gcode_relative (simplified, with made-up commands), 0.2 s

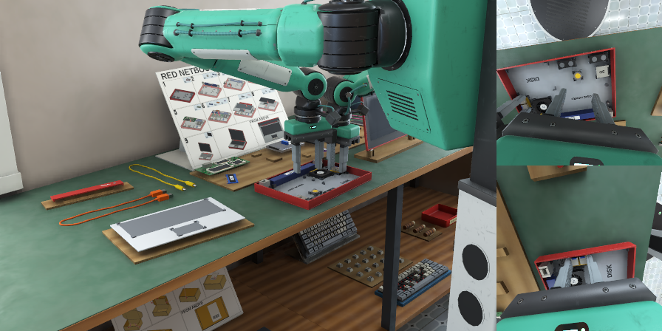R 481 25 22, 1 1 -100, -92 -39 -1, 28. L 398 157 72, 0 1 -100, -5 100 1, 51. Base. Camera -862 807 582, 88 -34 -34, -37 -93 -3

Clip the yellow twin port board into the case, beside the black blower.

T1 G91 G1 X-0.3 Y-0.2 Z-2.8 A0.0 B0.0 C0.0 S18.9
